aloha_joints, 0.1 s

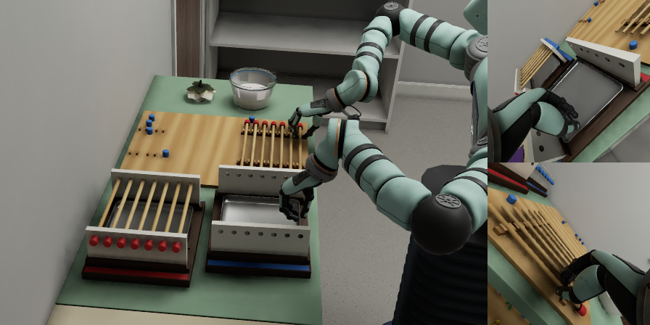R joints 90 60 -88 126 54 -86 116, 517 -116 34, 23 -3 -97, 96 18 22, 13, tips 13 27 104, 20 52 105, 6 52 105. L joints 66 89 -50 129 98 -94 101, 454 288 82, -18 -4 -98, -96 -20 18, 3, tips 13 -32 105, 20 -47 105, 5 -47 106. Torso joints 195. Base. Camera 337 1357 890, 18 -82 -54, -97 -25 4
[1.148, 1.548, -0.872, 2.254, 1.714, -1.643, 1.755, 0.03, 0.013, -0.032, 0.105, 0.020, -0.047, 0.105, 0.005, -0.047, 0.106, 1.577, 1.053, -1.538, 2.205, 0.951, -1.492, 2.027, 0.16, 0.013, 0.027, 0.104, 0.020, 0.052, 0.105, 0.006, 0.052, 0.105, 0.195, 0.000, 0.000, 0.000]

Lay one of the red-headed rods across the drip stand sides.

[1.148, 1.549, -0.872, 2.254, 1.714, -1.643, 1.755, 0.03, 0.013, -0.032, 0.105, 0.020, -0.047, 0.105, 0.005, -0.047, 0.106, 1.561, 1.044, -1.542, 2.198, 0.929, -1.491, 2.032, 0.17, 0.013, 0.026, 0.105, 0.020, 0.052, 0.105, 0.006, 0.052, 0.106, 0.195, 0.000, 0.000, 0.000]
